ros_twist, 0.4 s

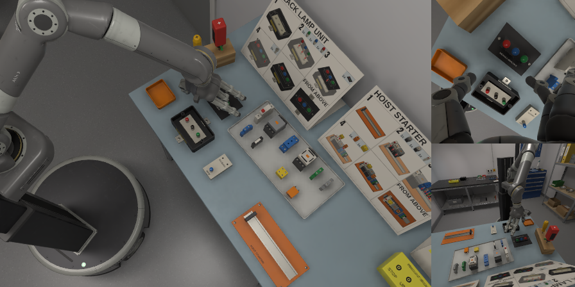R 592 -344 120, 16 4 -99, 26 -97 0, 106, tips 0 -70 176, 30 125 157, 0 60 178, -30 124 157. Camera 124 -696 1287, 28 18 -94, 56 -83 0

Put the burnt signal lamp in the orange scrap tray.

twist: {linear: {x: -0.054, y: 0.006, z: 0.010}, angular: {x: 0.01, y: -0.17, z: -0.85}}
gripper: {position: 0.077}
thumb: {thumb_x: 0.000, thumb_y: 0.024, thumb_z: 0.000}
index: {index_x: 0.000, index_y: 0.000, index_z: 0.000}
middle: {middle_x: 0.000, middle_y: -0.036, middle_z: 0.000}
ring: {ring_x: 0.000, ring_y: 0.000, ring_z: 0.000}
